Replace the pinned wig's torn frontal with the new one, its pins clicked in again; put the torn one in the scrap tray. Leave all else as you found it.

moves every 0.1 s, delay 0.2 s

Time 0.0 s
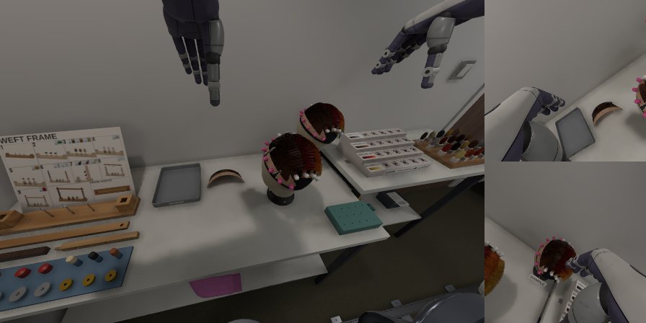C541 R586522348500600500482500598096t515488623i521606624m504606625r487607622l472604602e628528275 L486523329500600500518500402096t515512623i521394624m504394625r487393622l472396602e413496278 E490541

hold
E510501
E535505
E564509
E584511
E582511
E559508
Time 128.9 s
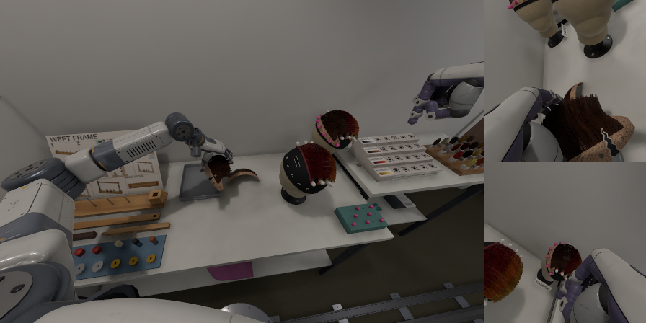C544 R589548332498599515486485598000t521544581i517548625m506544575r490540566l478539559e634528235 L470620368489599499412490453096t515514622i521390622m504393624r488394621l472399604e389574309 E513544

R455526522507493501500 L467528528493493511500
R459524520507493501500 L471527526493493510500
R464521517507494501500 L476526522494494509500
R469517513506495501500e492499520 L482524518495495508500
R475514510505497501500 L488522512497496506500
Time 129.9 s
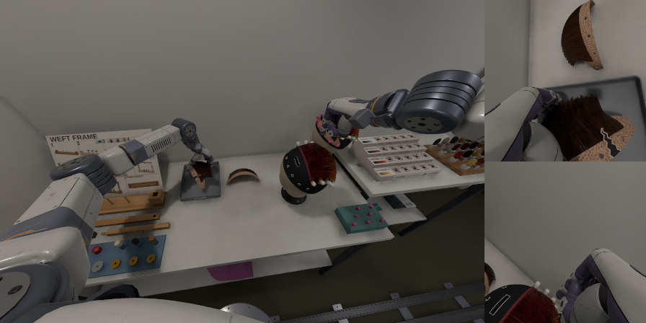C544 R557566348493595531470468590000t521544581i517548625m506544575r490540566l478539559e629526253 L448642385467591477428460444096t515514622i521390622m504393624r488394621l472399604e401579317 E513544

Lt499496501i499507502r501504501
L500503500
L501508500
L502514500
L503517500
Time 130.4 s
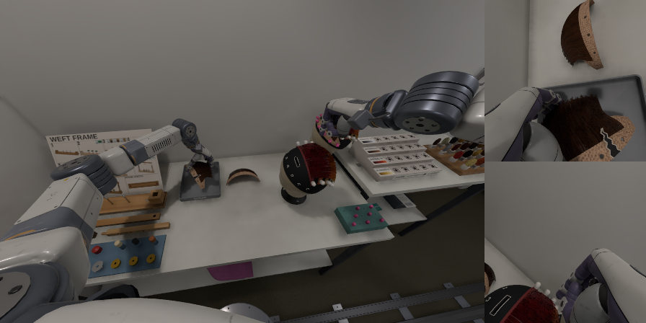C544 R557566348493595532470468590000t521544581i517548625m506544575r490540566l478539559e629526253 L448642385467591477428460444096t515515622i521391622m504393624r488394621l472399604e401579317 E513544

L502518500
L502516500e504503501
L502512500
L501508501
L500506500
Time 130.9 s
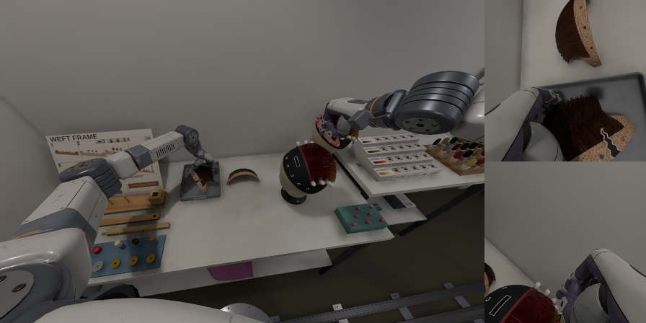C544 R558566348493595532470468590000t521544581i517548625m506544575r490540566l478539559e629526253 L449650385466591477428459444096t515515622i520391622m504393624r488394621l472399604e404582317 E513544

hold
L500501500
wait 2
R494503504501499502500 Lt499497500i500503501r500502501
R487506509502497504500 Lt500499500i500500501r500500501
R478511514503496506500 Lt500502499i500498499m500498499r500498500l500498499
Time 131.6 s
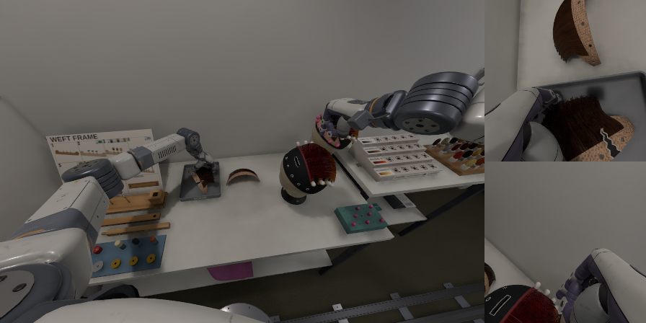C544 R557566348493595532470468590000t521544581i517548625m506544575r490540566l478539559e629527254 L449652385466591477428459444096t515515622i520391622m504393624r488394621l472399604e404582317 E513544

R471515517504495507500 Lt500504497i500496497m500495497r500496498l500495497
R463520519505496508500 L500498500t500507496i500494495m500492496r500491494l500493495
R457523521507497508500 L501494501t500505497i500495497l500492494
R453526520508498507500e483533539 L502486502i500498499m500496498l500493495
R452529519510500507500e479541540 L504477503500499500500
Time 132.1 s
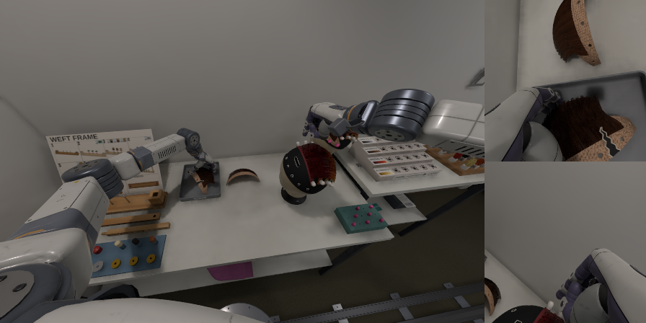C544 R544573356481591537468459585000t521544581i517548625m506544575r490540566l478539559e624534266 L449652385466591477428459444096t515521618i521386619m504387621r488387618l472393600e404582317 E513544

R453531518511504506500e475552540 L507467503500498500500l500498498
R455533516512507506500e471559537 L510463503500496500500m500499500e501491503
R457537515512510505500 L518468499501491499500l500499499e501489504
R459541515512512506500 L525479495502484499500l501500500
R465546514511514507500 L530490493503480499500
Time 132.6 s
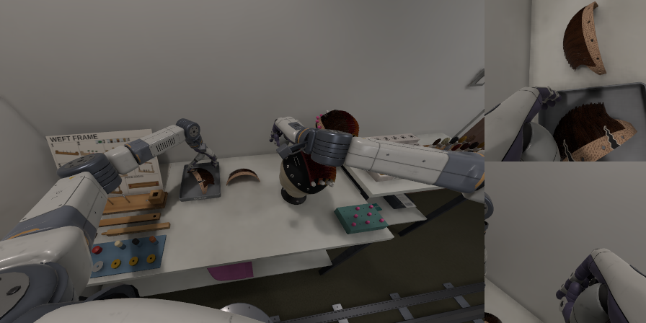C544 R521587365474582552477443579000t521544581i517548625m506544575r490540566l478539559e612558285 L452638386467592476430460441096t515522617i521385618m504384620r488384616l471388596e404578319 E513544

R472550513509515509500e459565512 L533497492503479498500l500499500
R483554512505515511500e463558504 L534500494503479498500l500499500
R491556512503513513500e469552496 L535501496502479498500
R500558512501511515500e476548489 L535502499502479498500
R506555512499509515500e482540487 L535503501503479499500
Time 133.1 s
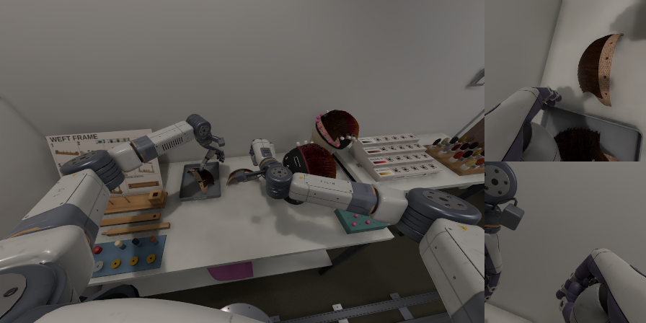C544 R508610372477570567504432573000t521544581i517548625m506544575r490540566l478539559e593587290 L468635383479594472452465420096t515522617i521385618m504384620r488384616l472386595e408578321 E513544

R510551512498507515500e486532487 L534503503503479499500
R510545512498506513500e488526488 L534503506503479498500
R509538512498504511500e488520491 L532503509503479498500
R505532512499503508500e487515495 L531504510503480499500
R501524512499502505500 L528504510503481499500
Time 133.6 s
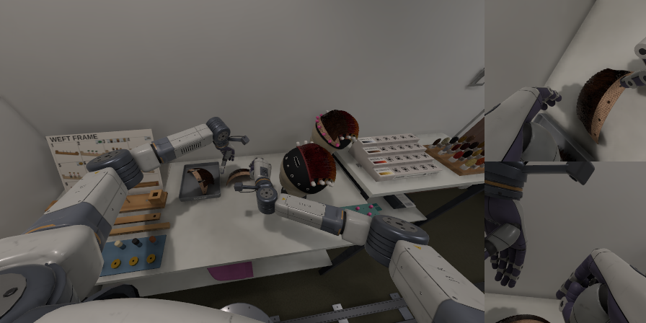C544 R510633378471566570528436572000t521544581i517548625m506544575r490540566l478539559e587601285 L483636384490595471479469407096t515522617i521385618m504384620r488384616l472387596e417580324 E513544

R498518509 L524505510502483499500
R498509506500501501500 L519506509502486499500
R499504502 L515508507502488499500
L510510504502491499500
L506511501501494499500
